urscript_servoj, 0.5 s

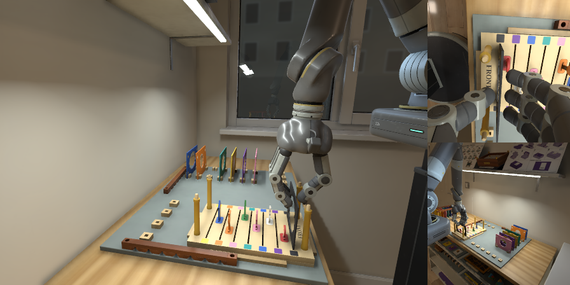R joints 8 28 29 131 -45 32 58, 447 115 134, 4 -4 -100, 97 -24 5, 13, tips 0 -17 176, 30 18 178, 0 19 178, -30 18 178. Torso joints 834. Base. Camera 652 612 361, -3 -98 -21, -100 3 1
servoj([0.1386, 0.4929, 0.5068, 2.2851, -0.7888, 0.5504, 1.0059])
rq_move(234)
set_thumb([0.000, -0.017, 0.176])
set_index([0.030, 0.018, 0.178])
set_middle([0.000, 0.019, 0.178])
set_ring([-0.030, 0.018, 0.178])
set_torso([0.834])
set_base([0.000, 0.000, 0.0000])

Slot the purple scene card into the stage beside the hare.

servoj([0.2476, 0.4248, 0.5623, 2.2982, -0.7194, 0.5992, 0.8618])
rq_move(235)
set_thumb([0.000, -0.018, 0.176])
set_base([0.000, 0.000, -0.0003])
